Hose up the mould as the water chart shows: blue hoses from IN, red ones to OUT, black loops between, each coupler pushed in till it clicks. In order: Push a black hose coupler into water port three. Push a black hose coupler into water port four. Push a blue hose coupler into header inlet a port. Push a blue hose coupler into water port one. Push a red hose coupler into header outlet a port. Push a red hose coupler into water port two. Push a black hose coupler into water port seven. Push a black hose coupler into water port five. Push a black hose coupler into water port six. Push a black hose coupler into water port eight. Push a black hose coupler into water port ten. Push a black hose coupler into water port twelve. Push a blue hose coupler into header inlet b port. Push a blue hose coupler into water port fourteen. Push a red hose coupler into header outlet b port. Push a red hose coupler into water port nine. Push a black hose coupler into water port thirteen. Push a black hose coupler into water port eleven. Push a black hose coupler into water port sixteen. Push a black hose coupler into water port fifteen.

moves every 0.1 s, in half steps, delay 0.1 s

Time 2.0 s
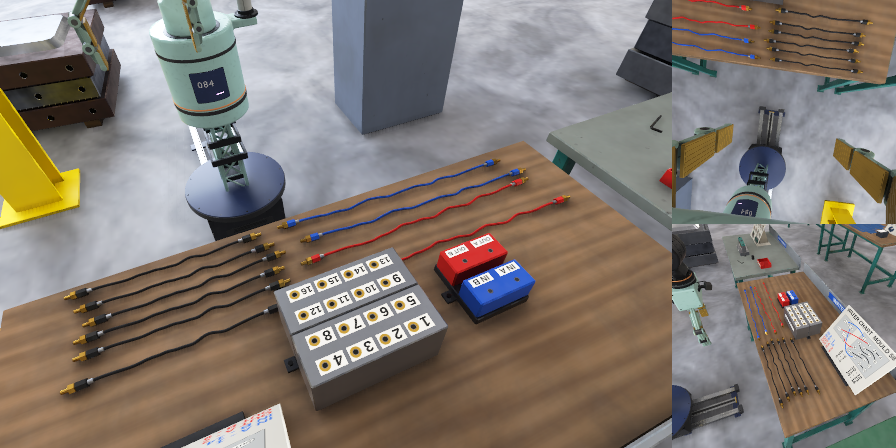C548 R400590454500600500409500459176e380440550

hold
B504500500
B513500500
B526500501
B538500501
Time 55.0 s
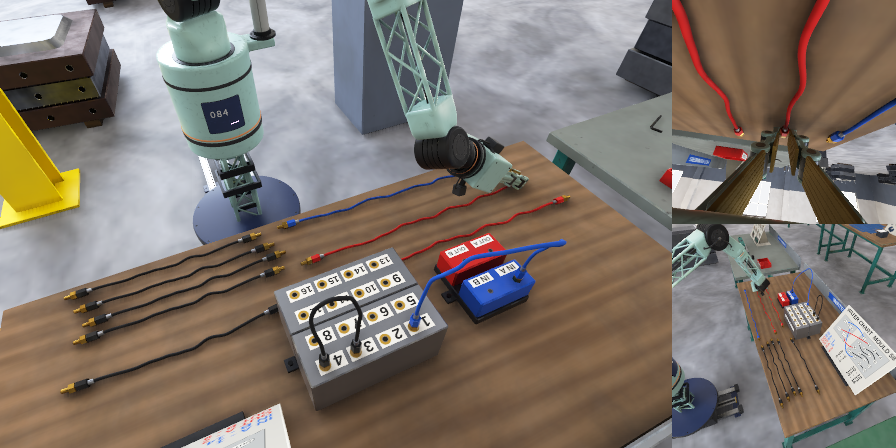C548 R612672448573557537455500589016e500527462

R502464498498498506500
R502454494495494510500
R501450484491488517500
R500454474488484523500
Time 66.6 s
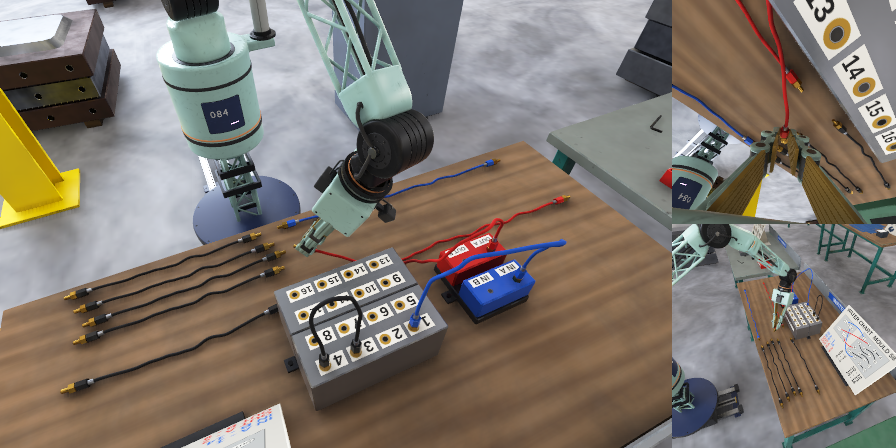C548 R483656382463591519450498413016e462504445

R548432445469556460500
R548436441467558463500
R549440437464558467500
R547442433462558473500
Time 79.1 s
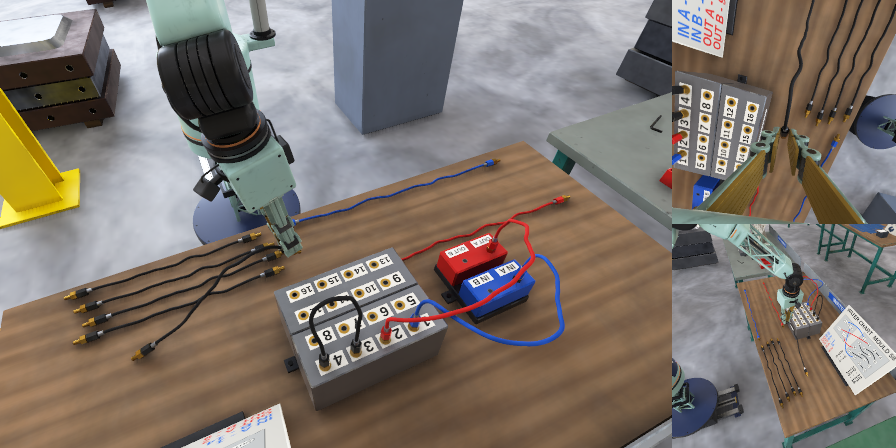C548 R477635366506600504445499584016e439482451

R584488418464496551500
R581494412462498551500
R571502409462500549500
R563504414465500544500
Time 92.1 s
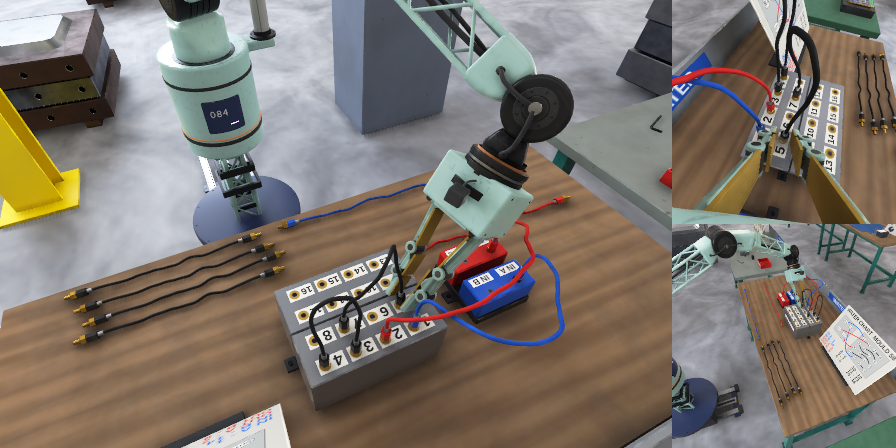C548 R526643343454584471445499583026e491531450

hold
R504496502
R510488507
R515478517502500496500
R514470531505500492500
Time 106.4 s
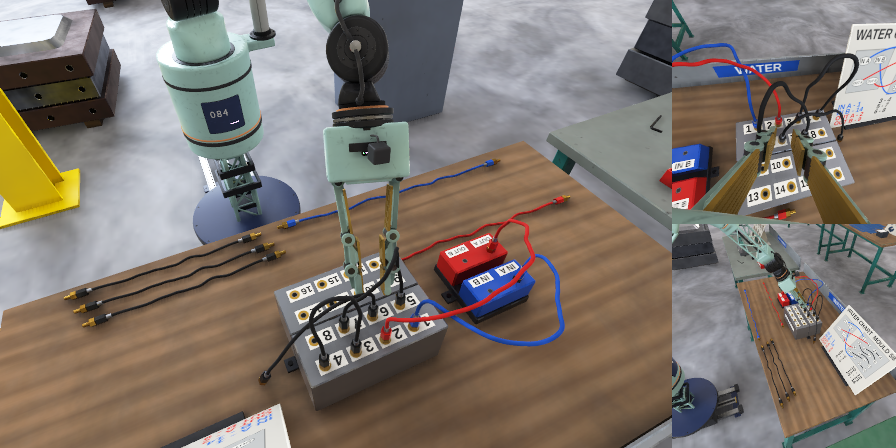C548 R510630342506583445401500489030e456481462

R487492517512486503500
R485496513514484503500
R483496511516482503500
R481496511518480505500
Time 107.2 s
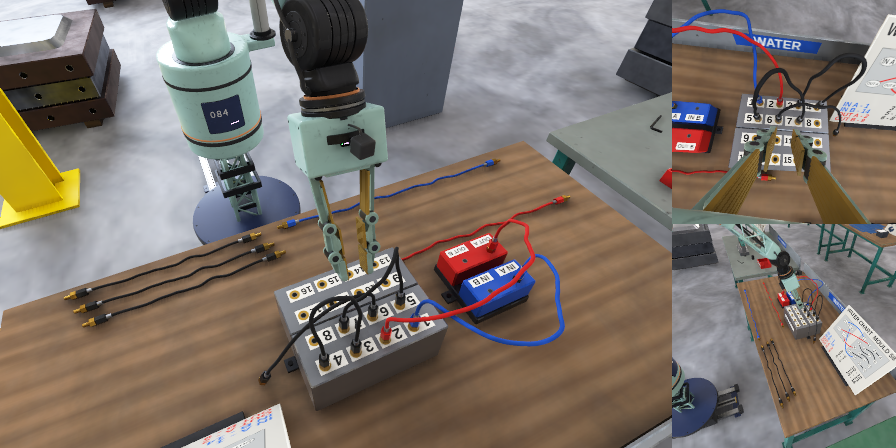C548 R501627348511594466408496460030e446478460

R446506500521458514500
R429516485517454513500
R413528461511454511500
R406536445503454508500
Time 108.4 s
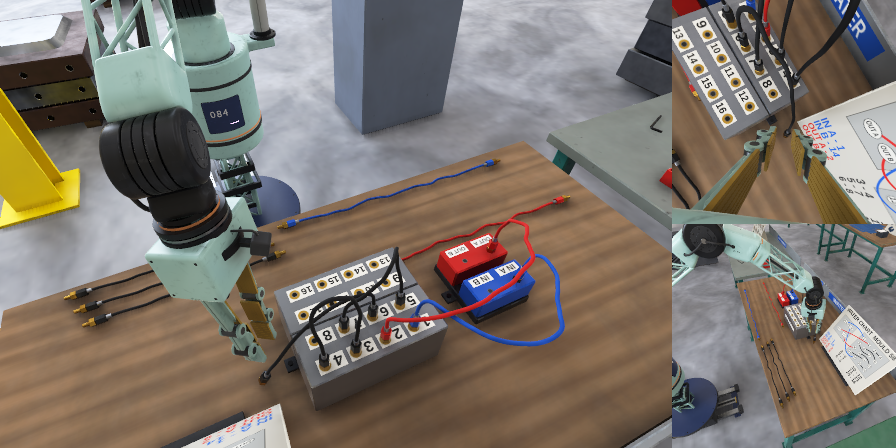C548 R464648321517597486478490403030e424503430

R505530490496498500500
R504518496
R502508500
R500504500
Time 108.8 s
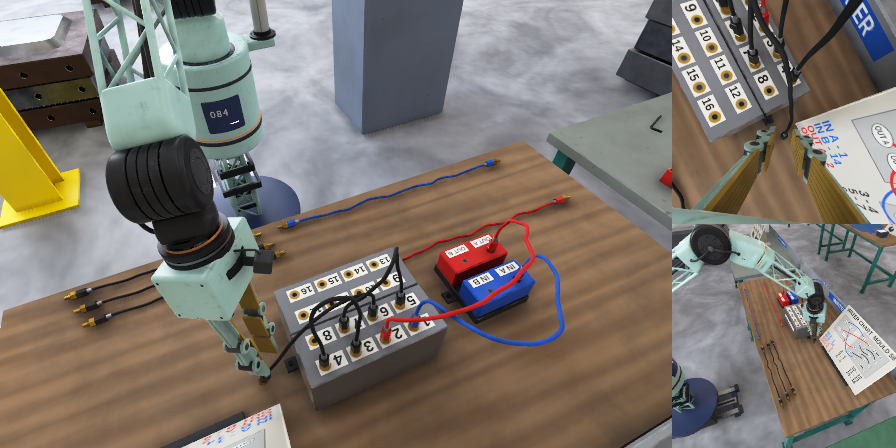C548 R465653320518597485479488403030e425506428

hold
hold
hold
R496506498502498498500
R492512495506494494500
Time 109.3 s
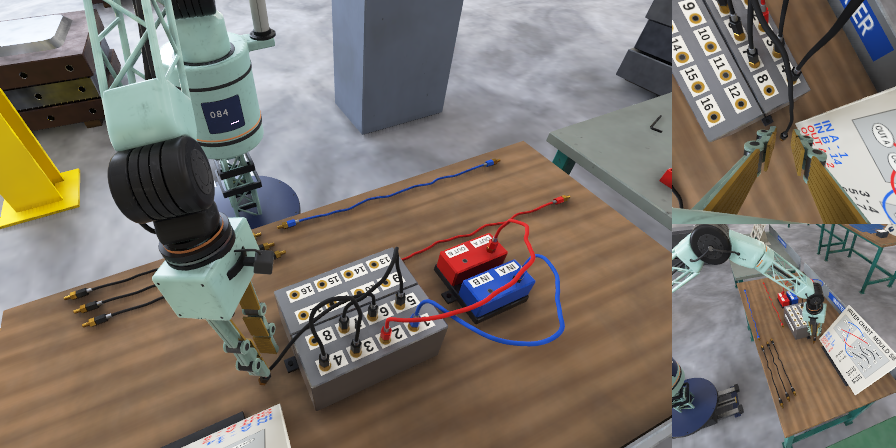C548 R464653320518597485479489403030e424506428

R487522491511492491500
R485528489513490489500
R489536491511492491500
R494540494509494493500
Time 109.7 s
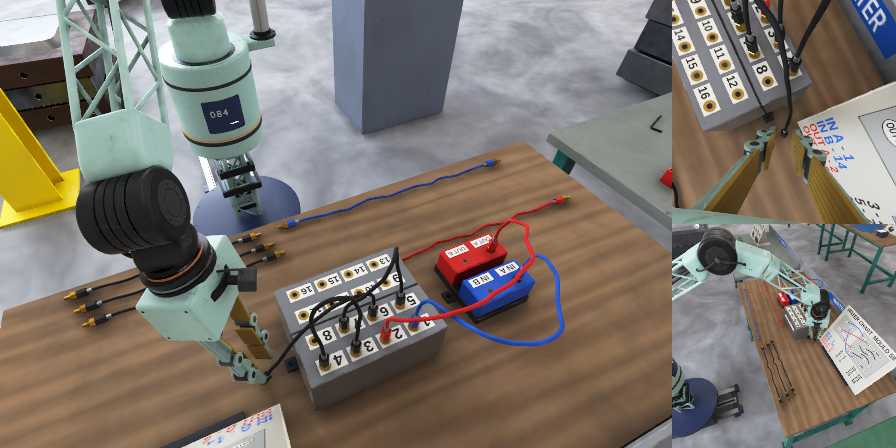C548 R462659318524597494485498401030e420515421

R500536498
R502530498
R504520500
R502510498
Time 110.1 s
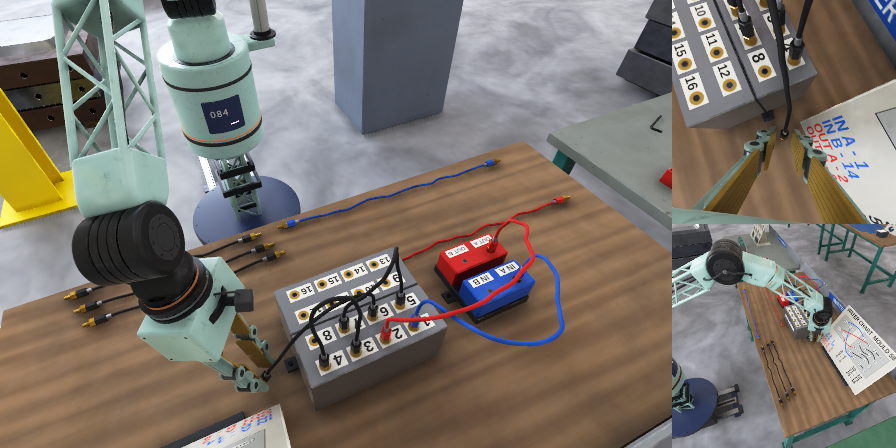C548 R462666318526597497486500401030e419521418

hold
hold
R500500500500500500470
hold
hold
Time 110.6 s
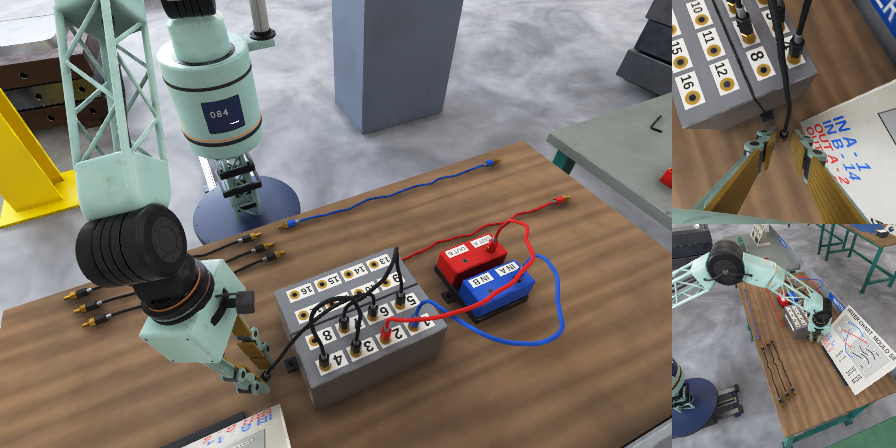C548 R462666317526596496486500401027e420522418

hold
hold
hold
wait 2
R500490502
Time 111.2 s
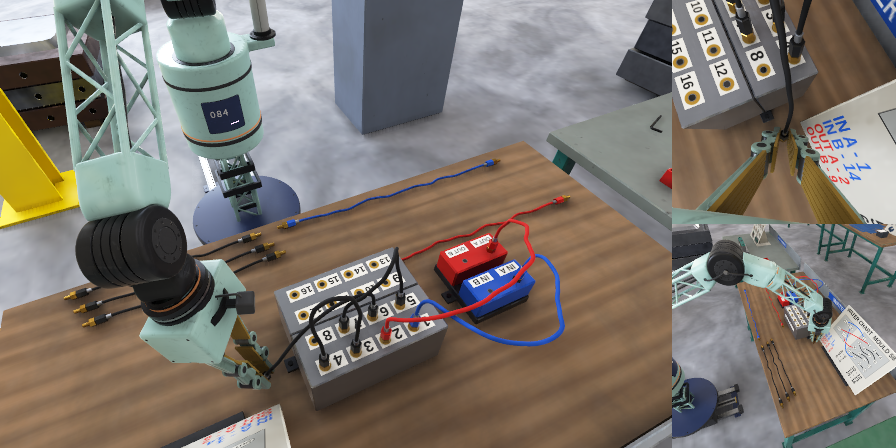C548 R462666317526596496486500401014e420522418

R502478502
R506454504498502496500
R514434507498506494500
R523412512499510488500
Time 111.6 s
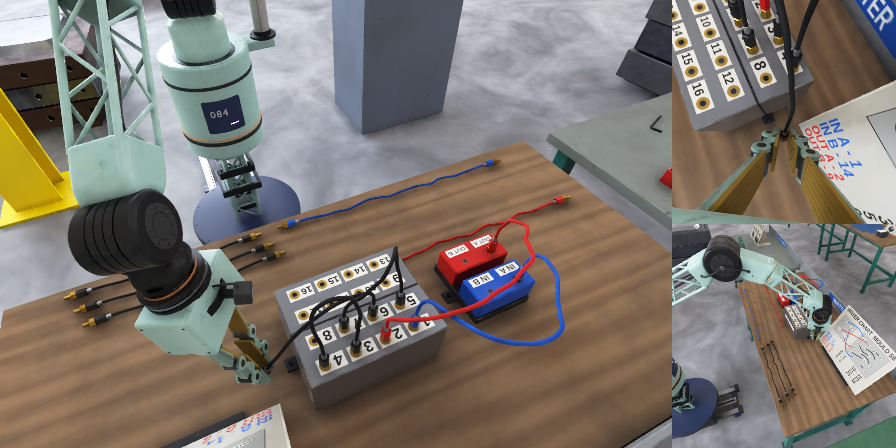C548 R463657318528596494484499401014e419515422

R533402514497512484500
R545406517496514476500
R557418520494516469500
R561444521492514467500
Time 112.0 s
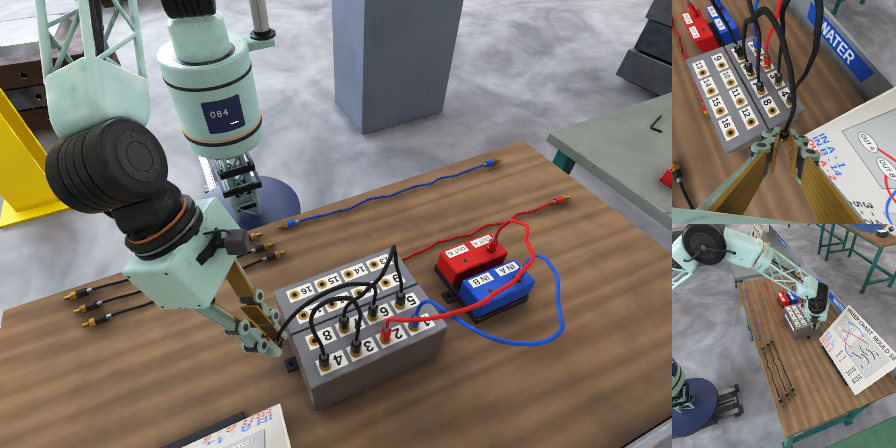C548 R471640321539591487474498403014e418502429

R557466520492510469500
R545492515496506478500
R531508508497502486500
R516518503499500492500
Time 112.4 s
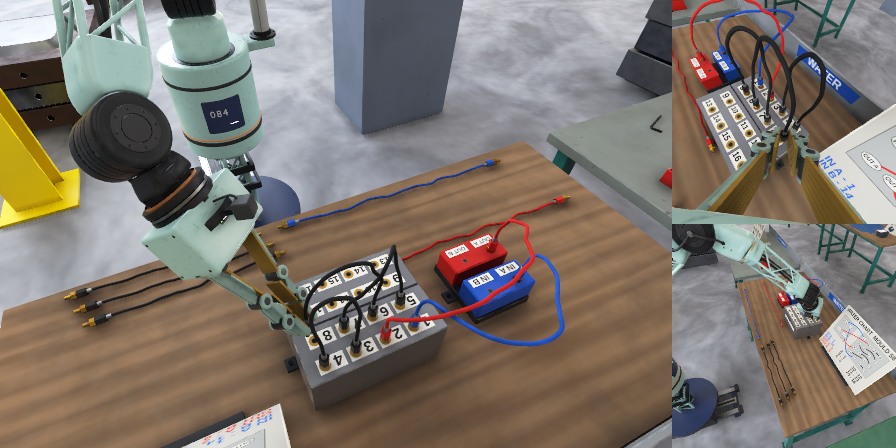C548 R482634326553582480467498406014e417493435

R506516502
hold
R500502500
hold
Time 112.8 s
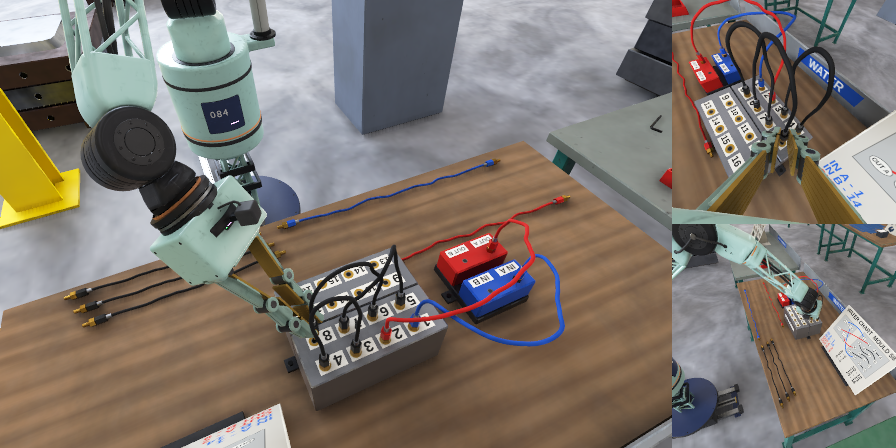C548 R484636326555581479467499406014e417495434

hold
hold
R500506500
R500512500502500502500
R500516500
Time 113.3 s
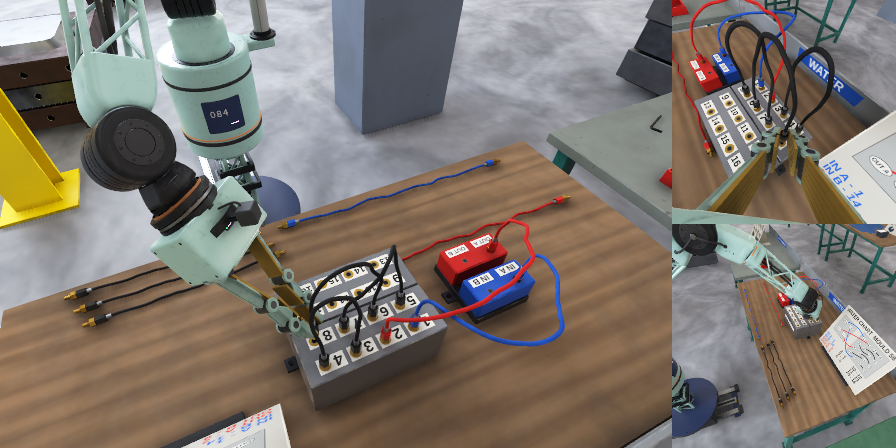C548 R484637326555581480467499406014e417495434

R500514500
R500514500
R500514500
R500516500
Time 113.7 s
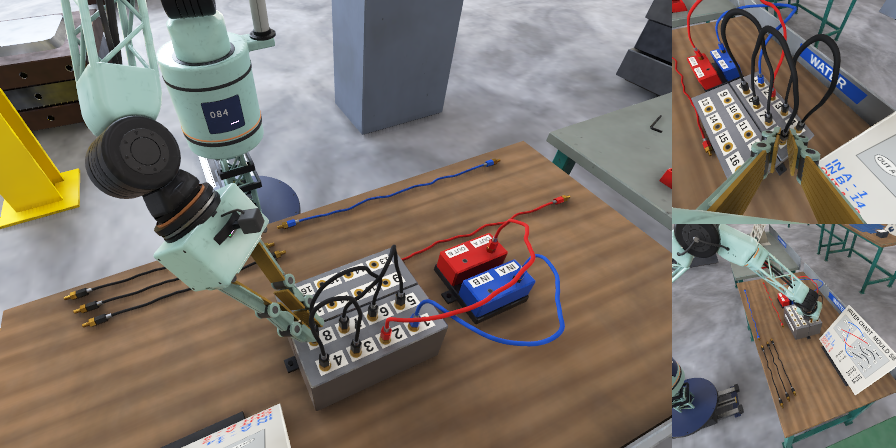C548 R483640326554582480467499406014e418497432

R500520500
R500522500
R500520500
R500524500
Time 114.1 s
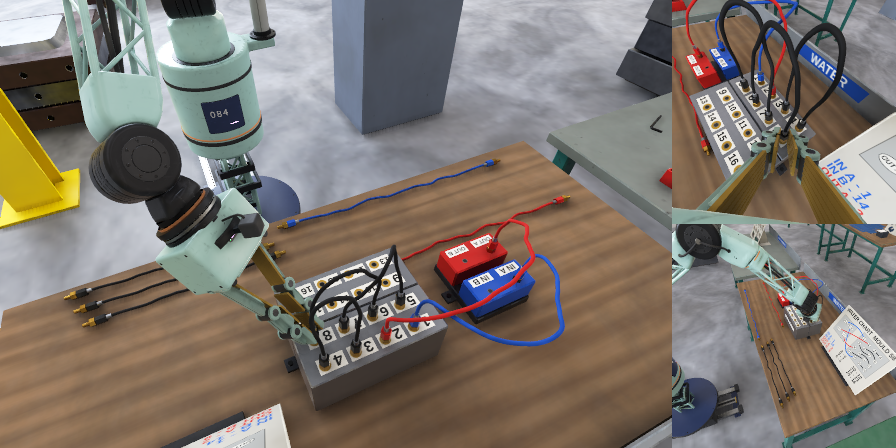C548 R483642326556581480467499406014e417498431

R502528500
hold
hold
R500510498
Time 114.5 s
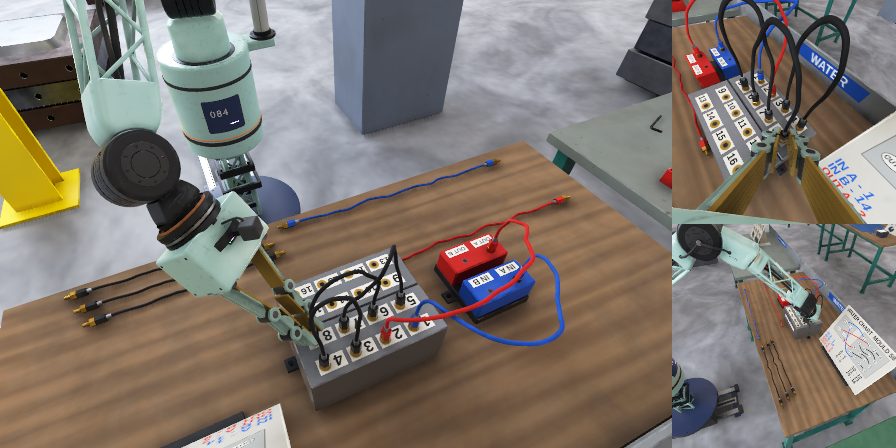C548 R483643326556580480467499406014e417499431

R502502498
R502500500
hold
hold
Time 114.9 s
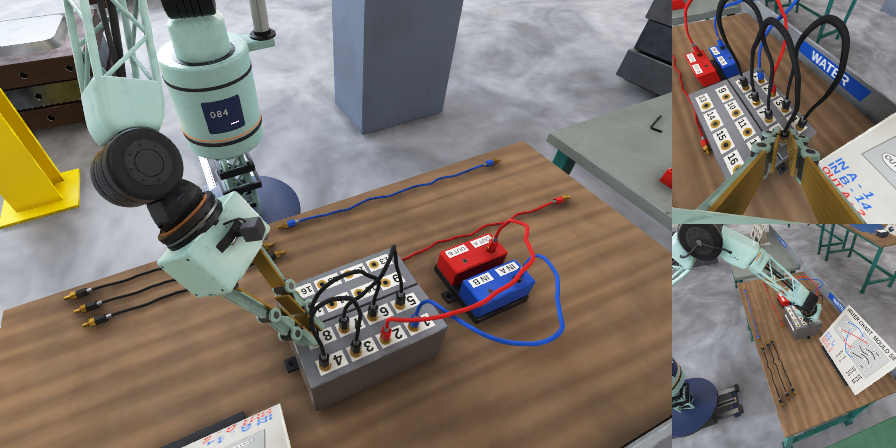C548 R483643326554582480467499406014e418498431

R500500498502498500512
hold
R500500498500500500500
hold
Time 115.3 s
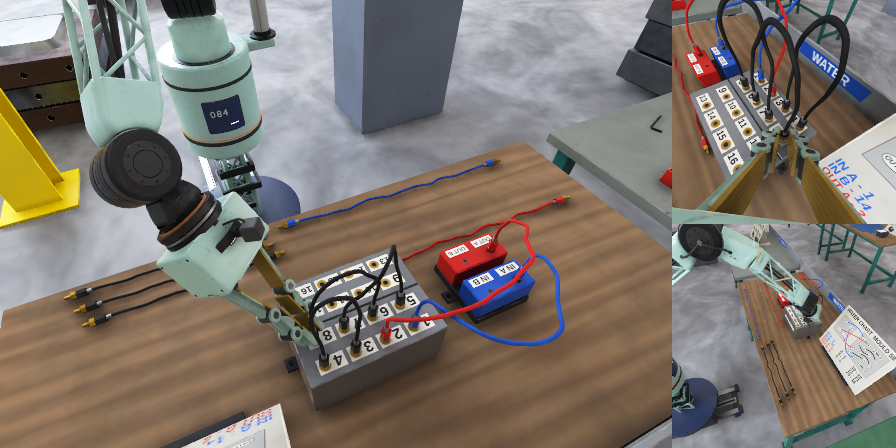C548 R483643326555582481468500405023e418499431

hold
hold
R496496504
R488492505
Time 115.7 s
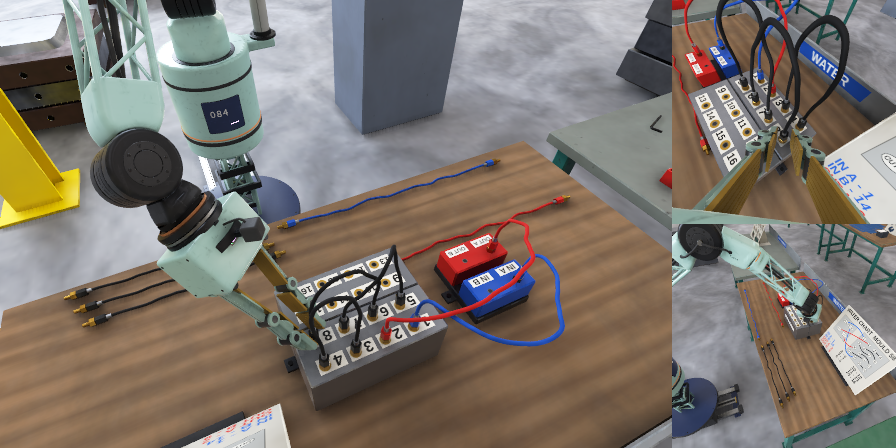C548 R483643326555581481468499405026e418499431

R477486510500502502500
R467482516502506506500
R464482523505512512500
R466488526509518519500
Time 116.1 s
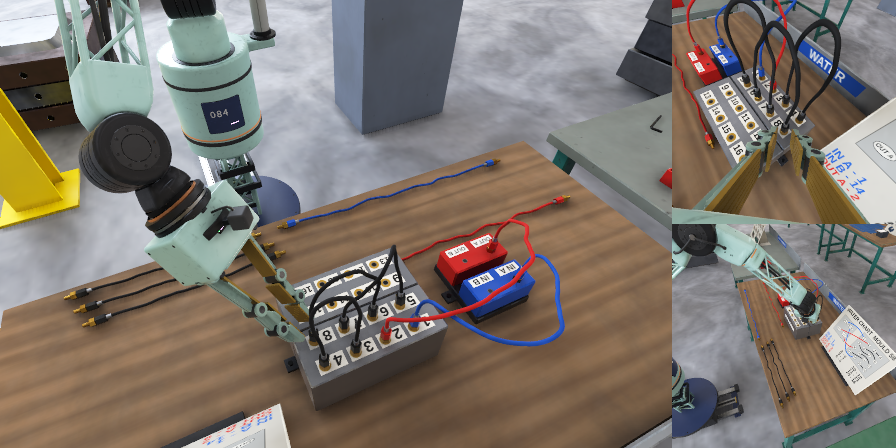C548 R477639329551584479463499407026e416492435

R472494526512522523500
R478498524514522527500
R480500523514522527500
R482502523514524527500
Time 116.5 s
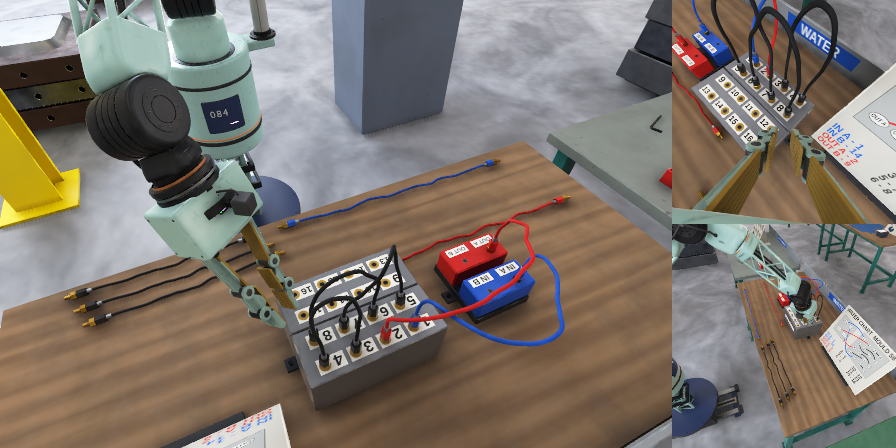C548 R471639335534592480449500414026e420487441

R480502525518526527500
R478500528520528528500
R474502532524532530500
R469500536528536532500
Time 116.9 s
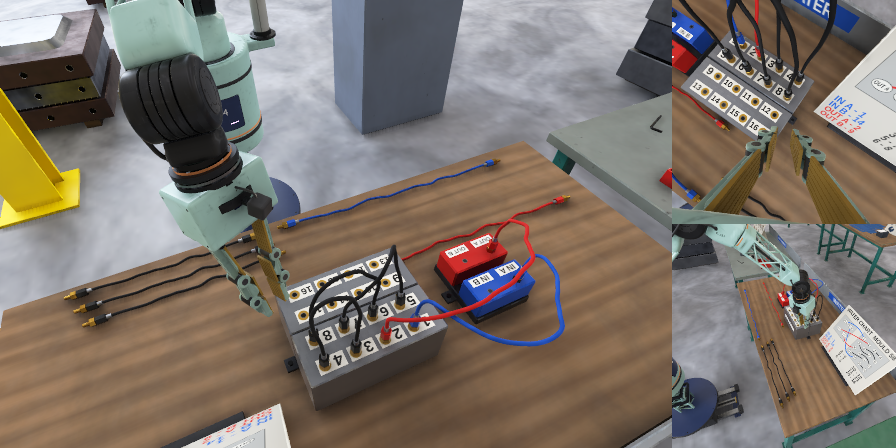C548 R466639341514598488432501427026e426487442

R467504540534542533500
R465508544536550531500
R465512544538556525500
R465514546537560519500
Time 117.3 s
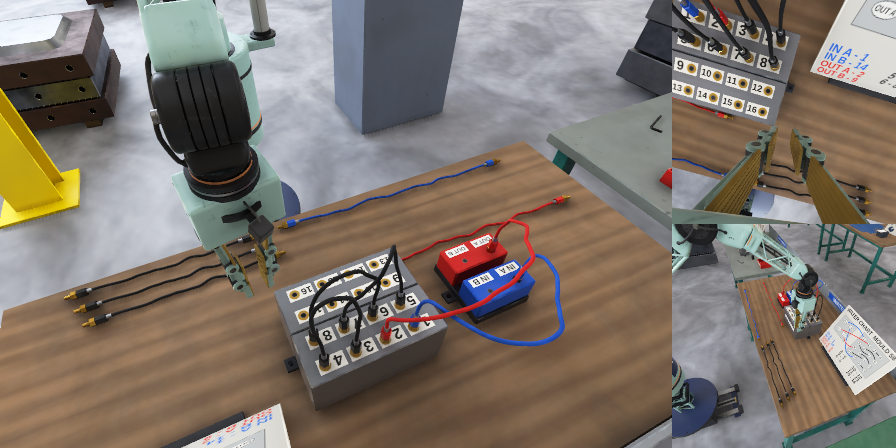C548 R459639350495599511410501456026e431496437

R465520546537562513500
R467520546537564509500
R471524542538564503500
R477526540536564499500
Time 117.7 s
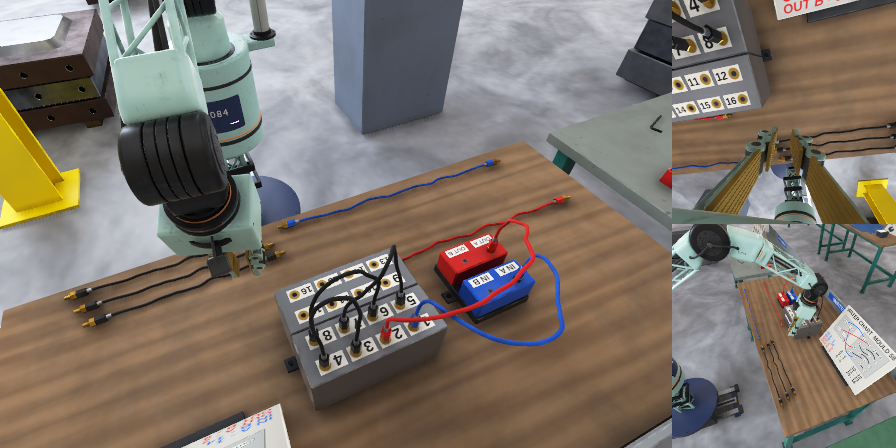C548 R452643360500593537400500502026e425507428

R479528539537564493500
R483528537535564489500
R483530535533564484500
R486530533532566480500
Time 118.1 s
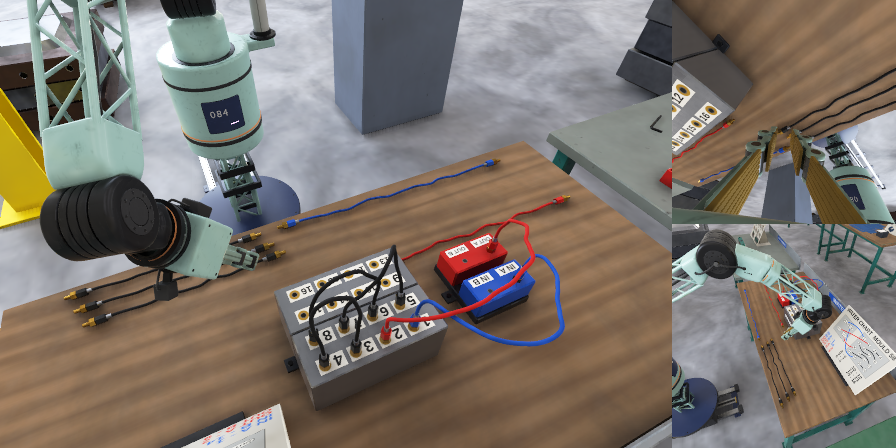C548 R449649368527581551412500547026e411514421

R484530533528566476500
R484530533526566474500
R484528533520560473500
R484534533514550477500
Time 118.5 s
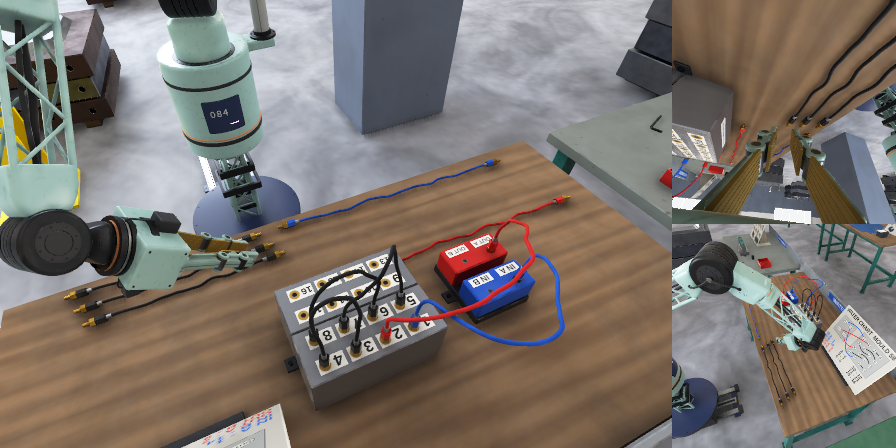C548 R446656375562565544442500581026e392515419

R484534533509536485500
R486534531507520490500
R490528525502508496500
R495520518
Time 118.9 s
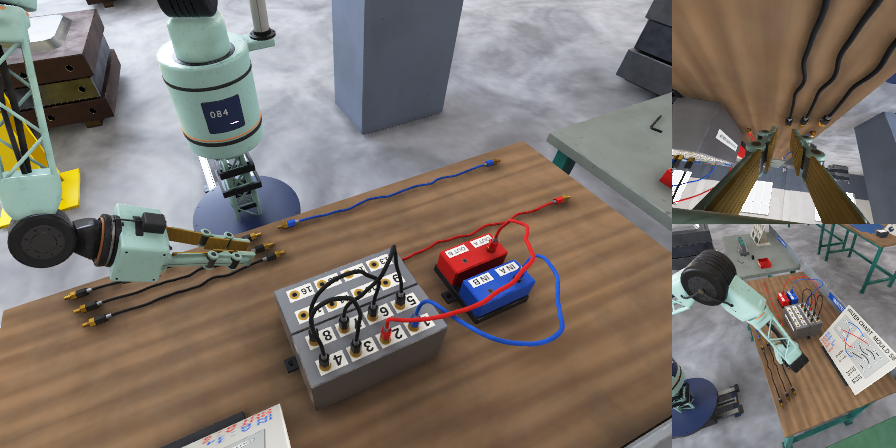C548 R443663381574557535457501590026e383516418

R497508512
hold
hold
hold
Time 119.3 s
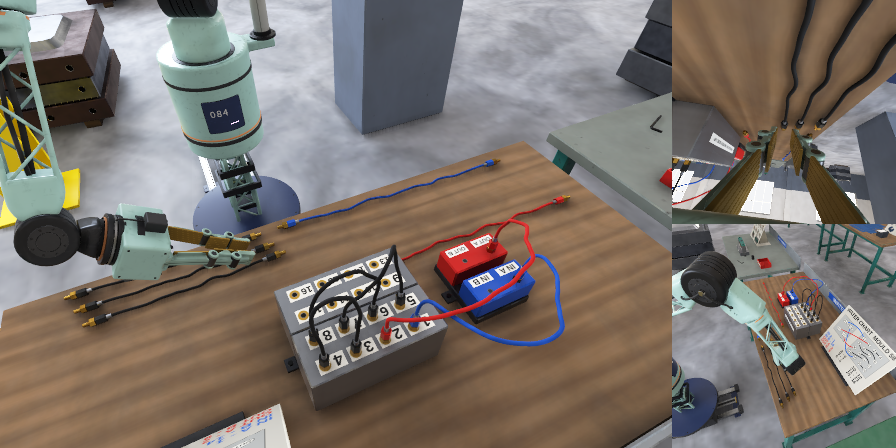C548 R443664383574558535457501590026e383516418

hold
R508506503
R518512507
R531520514
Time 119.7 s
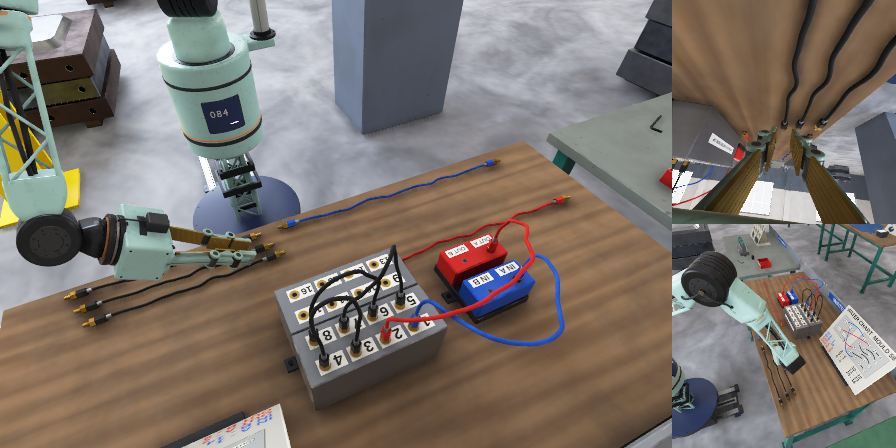C548 R445665384574558535457500590026e384517418

R537524519
R537530519502500500500
R531528514
R521522510
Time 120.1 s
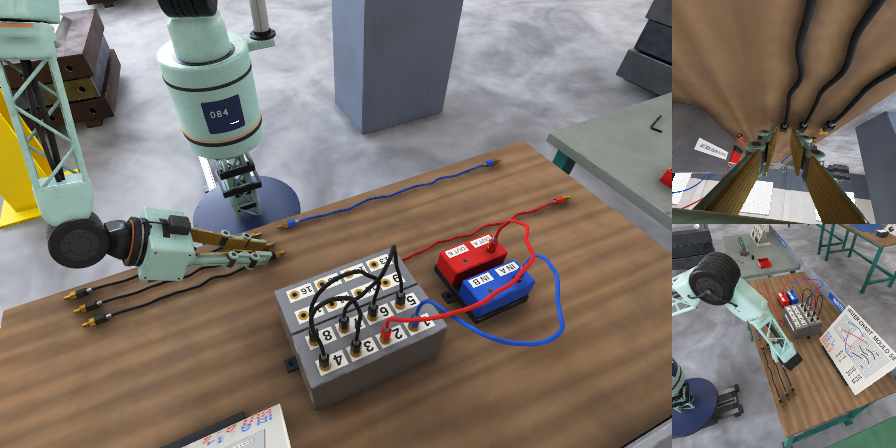C548 R452671387574557536457499590026e390520416

R510512507
hold
R500500500
hold
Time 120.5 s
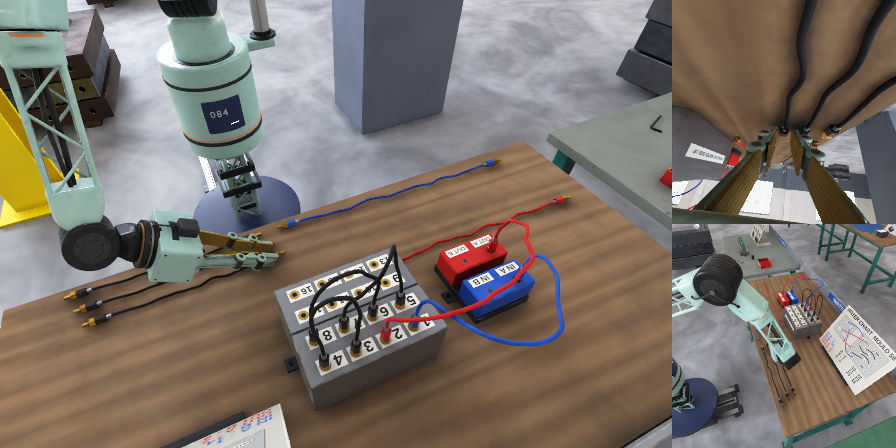C548 R454673388574557536457500590026e391521415

R502500500500500500474
hold
hold
hold
hold
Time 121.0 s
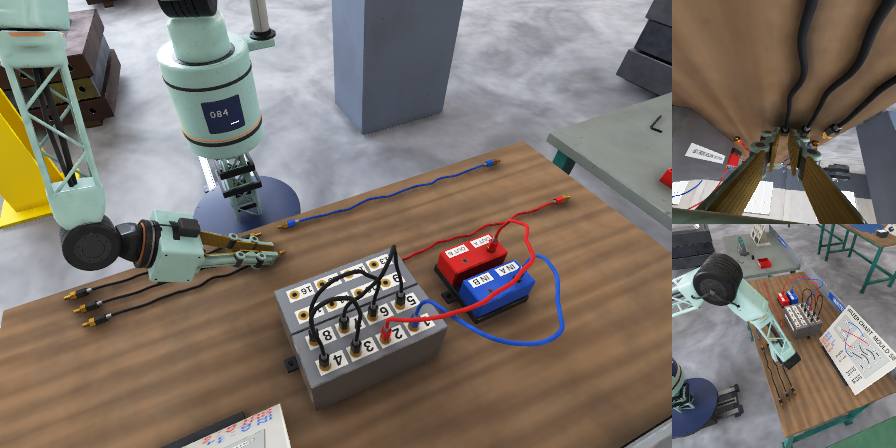C548 R454673388574557536457499590016e391521415

hold
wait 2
R500490496498500502500
R503478490498498504500
R514458477493494514500
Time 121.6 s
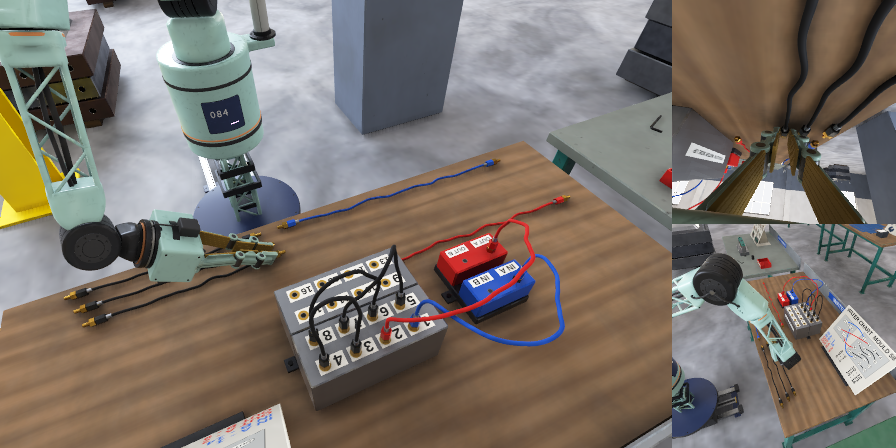C548 R454672388574557535457500590016e391520416

R529442464488490527500
R546424449479484543500
R557416436470480554500
R565416429464480559500
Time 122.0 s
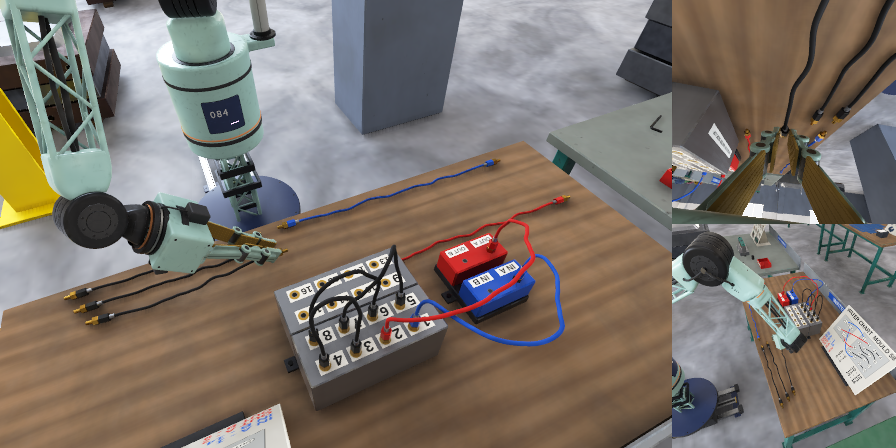C548 R461658379557575534449500586016e408501428

R569418429460482559500
R569422433460488555500
R567426439460492553500
R568438447458496551500
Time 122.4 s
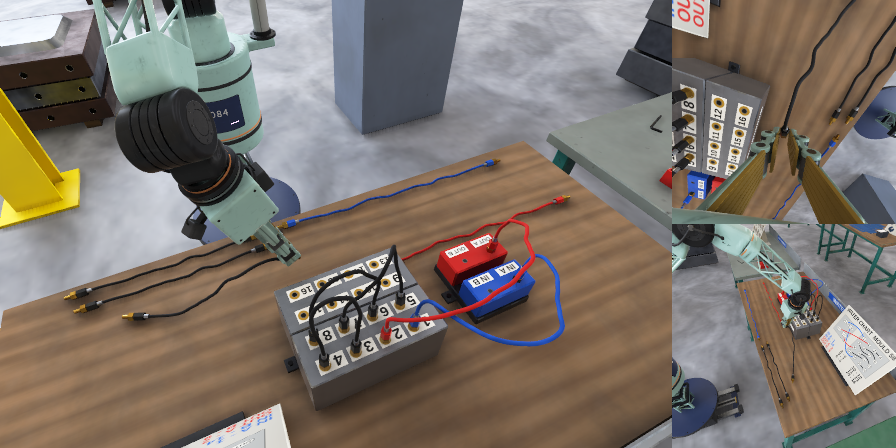C548 R473643366523596519440498580016e426490440

R570450453458498551500
R571468461460500551500
R574484469460500549500
R578498478460502549500
